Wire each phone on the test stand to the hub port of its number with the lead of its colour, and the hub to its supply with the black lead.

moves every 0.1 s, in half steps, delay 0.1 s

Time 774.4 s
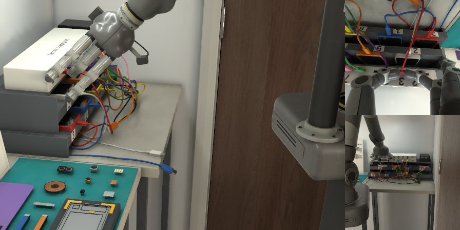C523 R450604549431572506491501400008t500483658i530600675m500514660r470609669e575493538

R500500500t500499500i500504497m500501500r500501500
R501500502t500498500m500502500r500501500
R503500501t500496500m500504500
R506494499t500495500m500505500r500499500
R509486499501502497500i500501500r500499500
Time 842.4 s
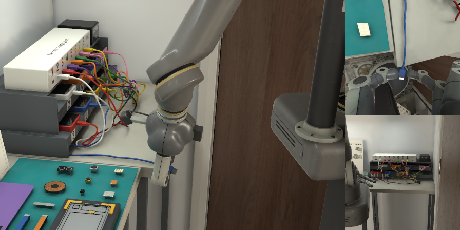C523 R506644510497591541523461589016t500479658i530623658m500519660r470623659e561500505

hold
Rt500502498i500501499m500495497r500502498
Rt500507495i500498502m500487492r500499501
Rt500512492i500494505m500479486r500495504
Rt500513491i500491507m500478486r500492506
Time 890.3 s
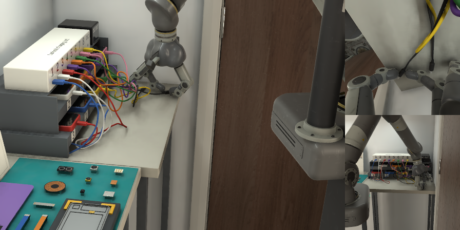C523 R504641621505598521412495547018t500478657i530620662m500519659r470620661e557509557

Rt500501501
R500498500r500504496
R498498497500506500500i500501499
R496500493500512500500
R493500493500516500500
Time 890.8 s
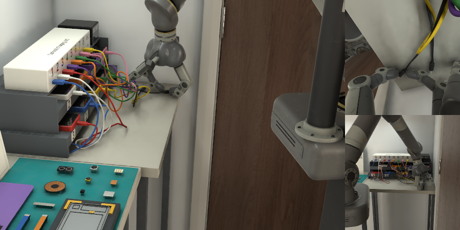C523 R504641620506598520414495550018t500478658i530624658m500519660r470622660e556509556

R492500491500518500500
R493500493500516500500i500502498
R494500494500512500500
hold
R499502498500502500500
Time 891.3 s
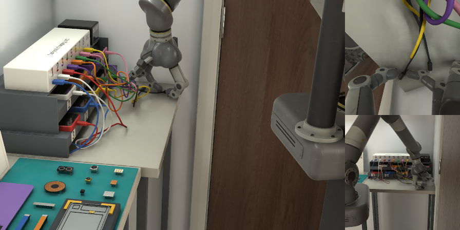C523 R502641618509598519421495561018t500478658i530623659m500519660r470622660e554510555

hold
hold
hold
R502500503t500505500i500502498m500495501r500503497
R501500506
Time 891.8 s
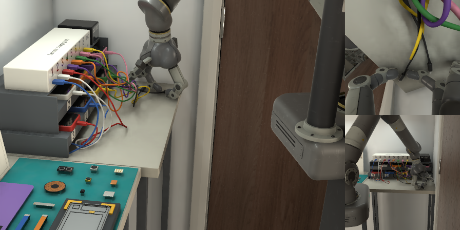C523 R502641618509598519422495562017t500479658i530623659m500519660r470622660e554511555

R500502504t500505500m500495500
Rt500504500m500494500
Rt500503500m500494500
Rt500504500m500495500
Rt500502498i500502498m500495497
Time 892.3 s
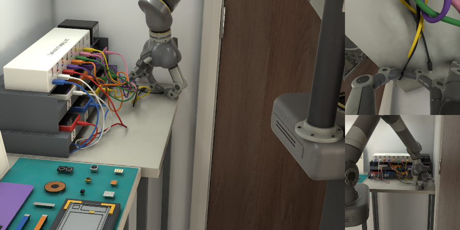C523 R502641619509598519422495562004t500484658i530622659m500512661r470621661e554511555

Rt500508495i500499501m500486491r500501499
Rt500513492i500496504m500478485r500497503
Rt500511493i500492506m500481488r500493506
Rt500510494i500491507m500482489r500492506
Rt500511494i500492506r500492506
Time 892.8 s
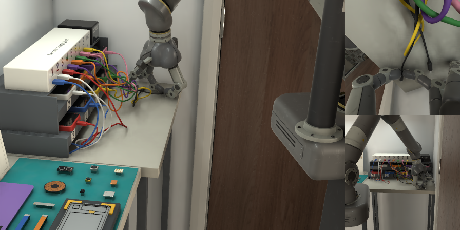C523 R502641619509598520422495562003t500485658i530617663m500511661r470616664e554511555

Rt500512493i500492506m500480487r500494504
Rt500513492m500478485r500495503
Rt500514491i500492506m500476484r500497502
Rt500515491r500496502
Rr500495503
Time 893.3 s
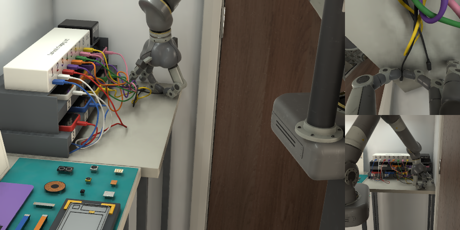C523 R502641619508598520422493562002t500485658i530614666m500510661r470607671e554510555

R502498499t500515490m500476483r500496502
R503490498r500496502
R508484497500496500500
R511478495500490504500r500496502
R516468495501486509500
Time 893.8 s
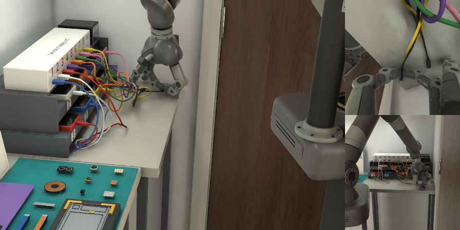C523 R503638618505598520420492559002t500485658i530608670m500511661r470601674e557507554

R518466496501486509500r500496502
R512478497501492506500
hold
hold
hold
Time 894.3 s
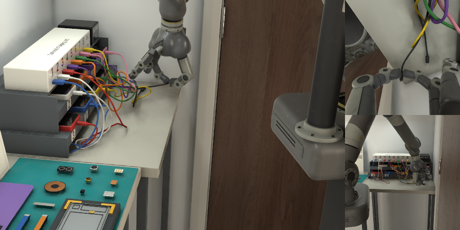C523 R505633618499598521416488553002t500485658i530608670m500511661r470597676e564503553

hold
hold
R503484501499490506500
R503470501499478510500
R506458501500470514500
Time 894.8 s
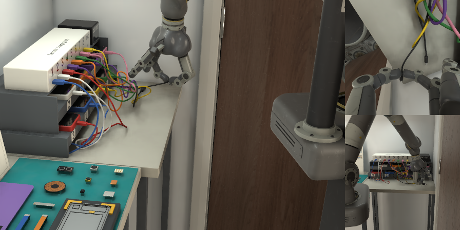C523 R505630618494598521413485547002t500485658i530608670m500511661r470597676e568500553

R504454502499466517500
R499458503498468515500
R498464504499470513500
R495468503499470510500
R493466504498466508500
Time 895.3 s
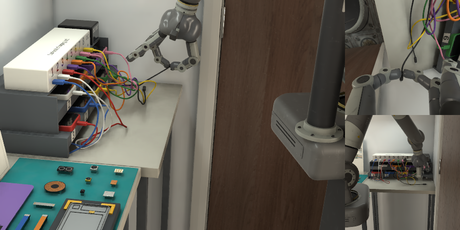C523 R505619618476596516405474518002t500485658i530608670m500511661r470597676e582495555

R483458506501452506500
R470450509506436506500
R461450510509428504500
R458454512510426501500
R452460514511426498500e487520536
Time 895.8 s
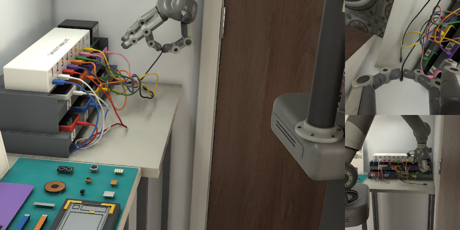C523 R496607620467594504413472461002t500485658i530608670m500511661r470597676e587496562

R447468514514426496500
R445474513517426497500
R446478515518430496500
R447484517518436496500
R449492516517444494500
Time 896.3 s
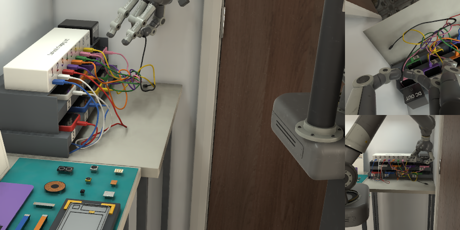C523 R481600624471596498457485411002t500485658i530608670m500511661r470597676e579504572

R454500517517452494500
R458504517515458493500
R466504514510466494500
R474506511506476494500
R487504506504486495500
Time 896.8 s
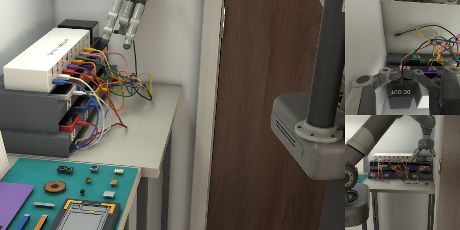C523 R471600628478598499493497400002t500485658i530608670m500511661r470597676e569514578

hold
R501498502
hold
hold
Rt500515490i500505496m500475483r500510494
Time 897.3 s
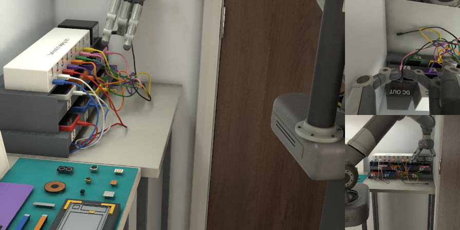C523 R471601628479598500495499400002t500485658i530608670m500511661r470597676e568515578

Rr500514492
Ri500506496r500514492
Ri500510492r500513491
Ri500510492r500513490
Ri500508493r500511491
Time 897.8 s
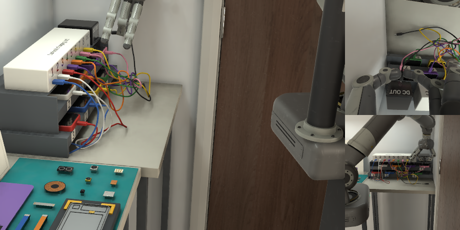C523 R471601628479598500495499400002t500485658i530618663m500510661r470616664e568515578

Ri500508493r500510491
hold
hold
R492506503
R483512503
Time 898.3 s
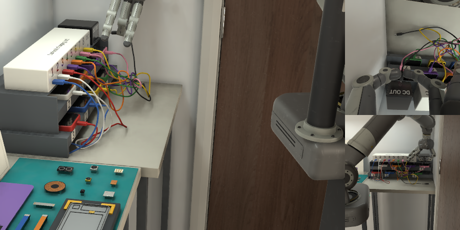C523 R470601628479598500495499400002t500485658i530626656m500510661r470626655e568515578

R479516504
R479516504
R479510504
R476504503
R479502504
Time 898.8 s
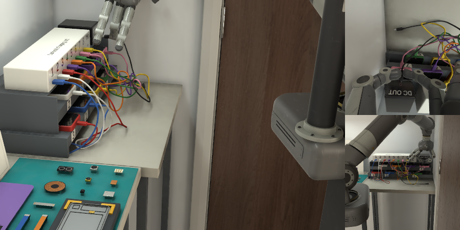C523 R464604629479598500495499400002t500485658i530626656m500510661r470626655e562520580

R485500502
R494500501
hold
hold
hold
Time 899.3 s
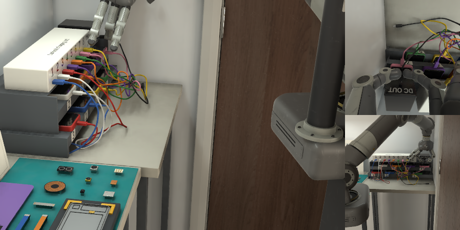C523 R462604629479598500495499400002t500485658i530626656m500511661r470626655e561522580

hold
R497498502
R494498501499500503500
R495500503500500512500
R498502501500500523500
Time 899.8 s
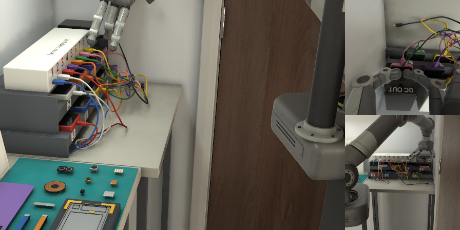C523 R461604629476597500494499400002t500485658i530626656m500511661r470626655e562521580

R501502502502500529500
R503500501500502531500
R503500501501502528500
R503500501500500523500
R503500501500500514500
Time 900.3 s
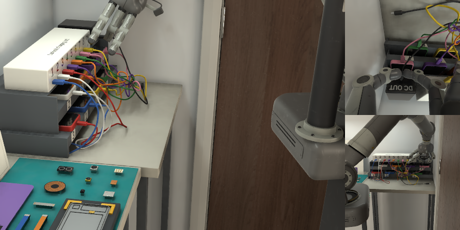C523 R461605629452588502494499400002t500486658i530626656m500511662r470626655e577513582

hold
hold
R497498502t500504498i500499501m500493496r500498502
R494500501498498501500t500509495i500493506m500485491r500496504
R488500503498496501500t500514492m500477485r500494505
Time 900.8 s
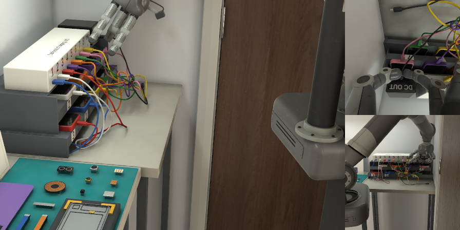C523 R461605629450587502494499400002t500486659i530624657m500511662r470625656e578514583

R486502504498496501500t500516490i500493506m500475482r500493506
R483500506498494501500i500492506r500492506
R480500506498492501500i500492506m500474482r500492506
R477500505498492501500i500492506r500492506
R480500506i500492505r500492505
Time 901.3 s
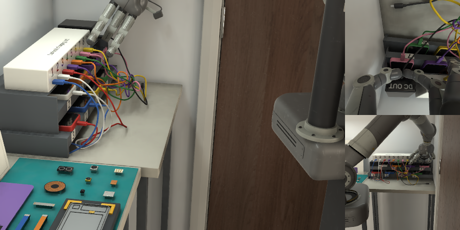C523 R459605629450587500497498400002t500486659i530612667m500511662r470614665e576515585

R482500504496494500500i500492505r500492505
Ri500492505r500492505
R483500506497494499500i500492505r500492504
Ri500493504r500492504
hold
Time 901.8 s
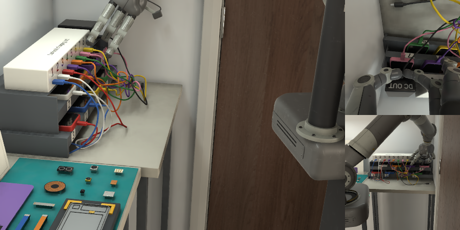C523 R459605629450586500497498400001t500487659i530601674m500511662r470606670e576516585

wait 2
Rt500515490i500498501
R488500503t500513491i500501499m500476484r500498502
R494500501499496498500t500506495i500512493m500487491r500502499
R498500501502498499500t500497498i500521487m500501496r500510494
R500500500502500499500t500494500i500522485m500506498r500514491
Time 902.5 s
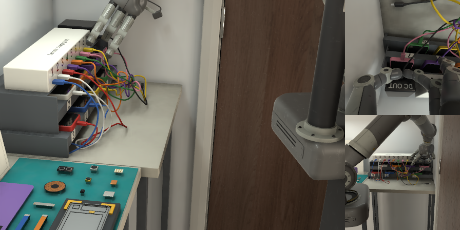C523 R459605629450586500498499400002t500487659i530604672m500511662r470606670e577515585

R502494499502502499500t500493500m500507499r500516489
R504486500m500507500r500512491
R511476498499502491500t500494500i500505496m500502500
R517468497496502479500
R528462492493508474500i500505496
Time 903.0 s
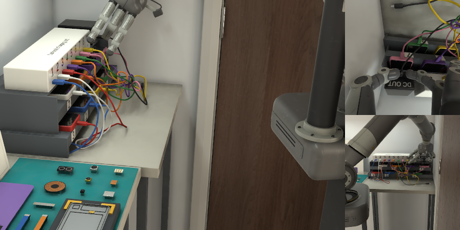C523 R460602628454589502496500400014t500481658i530621660m500518660r470624657e575513581

R544464487492518472500
R564472481491532478500
R580482473485544488500t500501500i500501499
R595494471481558493500t500502500i500502498
R603502473481570496500
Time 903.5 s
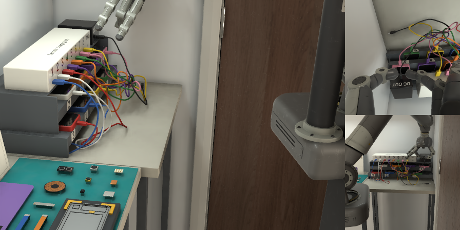C523 R477595624470595503467492406016t500478658i530623659m500517660r470625657e580503570

R601510472482580495500t500502500
R597518474483590492500i500503497
R584526476483592492500
R569532478487588491500
R554532480492580491500
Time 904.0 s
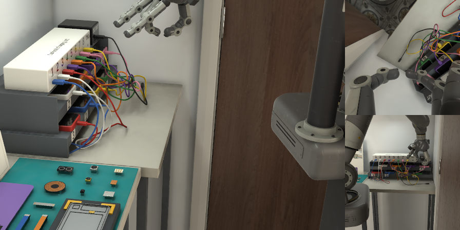C523 R503600617479597508409484462014t500481658i530623659m500517660r470625657e588493554

R535530485496566490500
R523528488498554489500
R517530489498548489500
R515532486500552488500
R514542484498564485500
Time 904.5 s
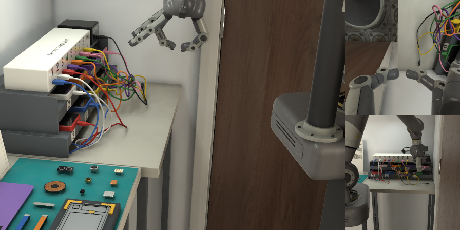C523 R512608614494599513402492520014t500481658i530622659m500517660r470625657e584493551

R512552481497574481500
R498560482496578479500e422538518
R484562482495576477500e409554524
R470558486494558480500
R462550496493538485500
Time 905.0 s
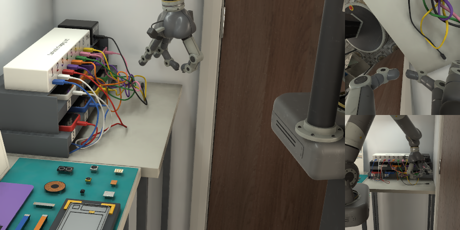C523 R512624609520598505438509578014t500481658i530622659m500517660r470625657e563505557

R464536503493522493500
R470524505496512498500
R481512503
hold
R500500500
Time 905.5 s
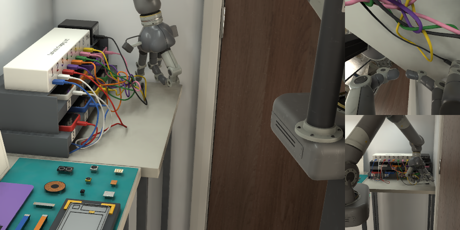C523 R504631609526596497452515586014t500481658i530622659m500517660r470625657e555513562

hold
hold
R496506500500502500500
R491512501500504500500
R490516499
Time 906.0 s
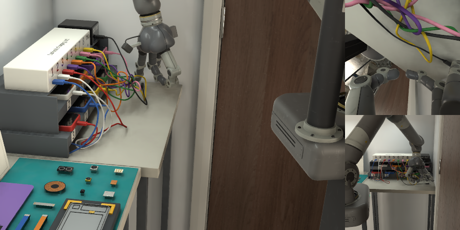C523 R503632609526597497452515587014t500481658i530622659m500517660r470625657e554514562

R494516499500504500500
R498514497
R499510498
R506506499500502500500
R516502499
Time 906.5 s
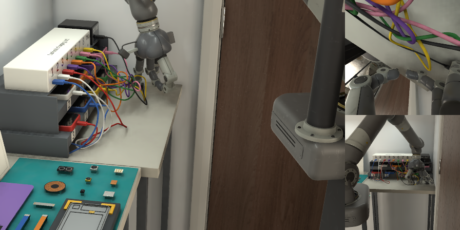C523 R502636608526597497455515588014t500481658i530622659m500517660r470625657e553516563

R523500500498502501500i500502498
R528498499498504501500
R532500499500504500500i500504496
R534500498i500503498
R536500497500502500500
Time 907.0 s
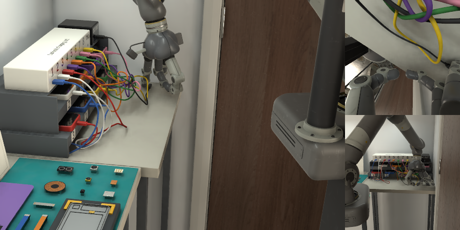C523 R509636608525597496457515589014t500481658i530622659m500517660r470625657e557512562

R536500497i500503497
R534498498i500501499
R533500496
R528500496500498500500
R524500497
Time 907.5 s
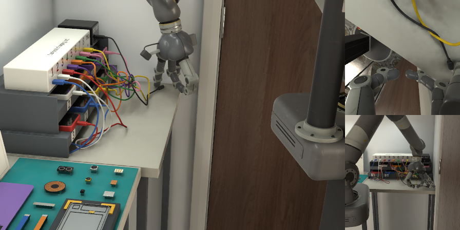C523 R519636607525597495457515589014t500481658i530625657m500517660r470625657e562508561

R521500496
R516498499500498500500
R506492501
R493484504502496499500
R489478509507484503500
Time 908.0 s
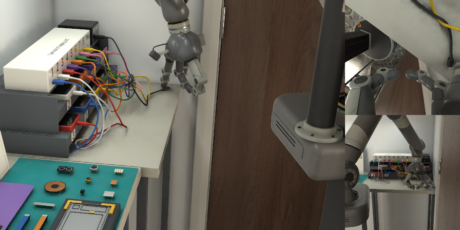C523 R522635607525597496456515588014t500481658i530625657m500517660r470625657e564506560

R491478513510472505500
R484486520511464507500
R471498530510458508500
R466504536508454509500
R467504537508454509500
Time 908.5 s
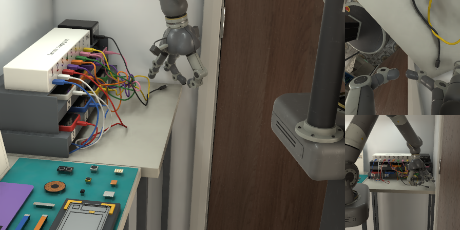C523 R516631613518598511430505571014t500481658i530625657m500517660r470625657e566503558

R470502538507456507500
R473504536504458507500
R479506530504464507500
R483504525504470507500
R487502520503476505500
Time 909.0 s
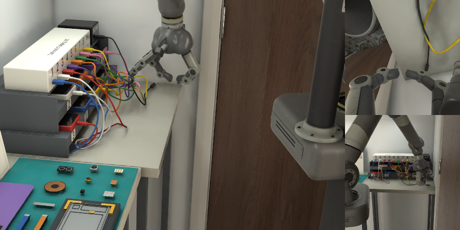C523 R508633623505598520408497538014t500481658i530625657m500517660r470625657e568505562

R489502516502482503500
R496502509501490502500
hold
hold
hold
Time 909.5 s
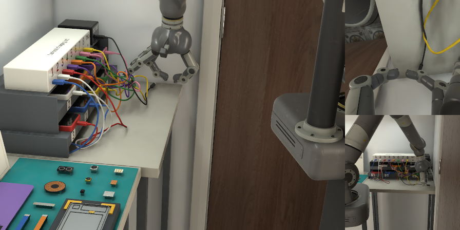C523 R506633626501598522404495527014t500481658i530625657m500517660r470625657e568505564

hold
R498498501t500491500m500509500
R497498502t500483501m500517501
R496498500499500498500t500483501m500516500
R497498499
R498498501
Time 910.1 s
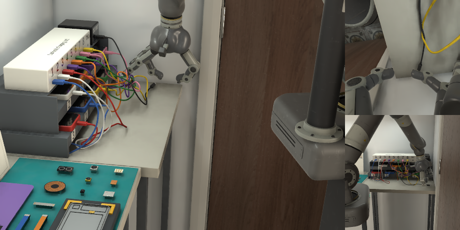C523 R506633626502598521404496528045t500465658i530625657m500533660r470625657e568505564

R497498502500498500500
R497498502499498498500t500499500
R497498502
R497498502
R498498501
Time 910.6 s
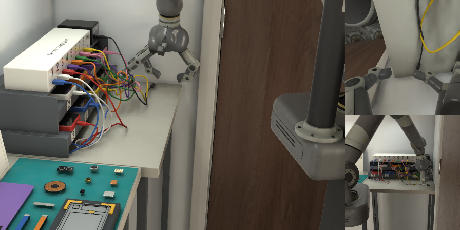C523 R505632626502598521404496527049t500463658i530625657m500535660r470625657e567506565

R498498501
R498498501499498498500
R496498500
R497498502
R498498501
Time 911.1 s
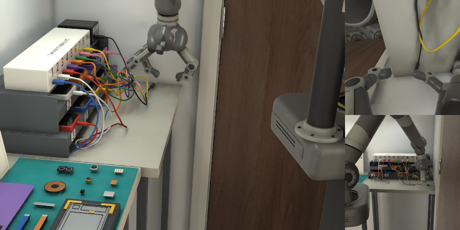C523 R504632627503598521403497526049t500463658i530625657m500535660r470625657e567506565

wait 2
R498498501t500497506m500505508
hold
R498498501t500497505
R498498501499498498500
R497498502
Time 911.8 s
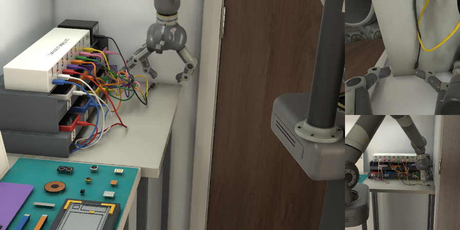C523 R503631627503598521403497526057t500459664i530625657m500540668r470625657e567507565

hold
R498498501
Rt500499500
hold
R500500500
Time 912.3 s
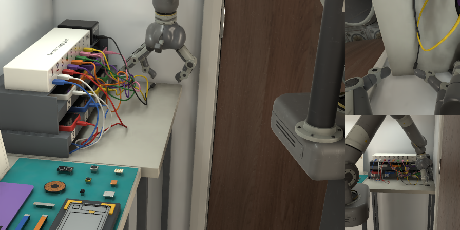C523 R503631627503598520403498525058t500458665i530625657m500540668r470625657e566507565

Rt500498504m500504506
Rt500494509m500506509
R498498501502500499500
hold
R497498499499500498500
R498498501
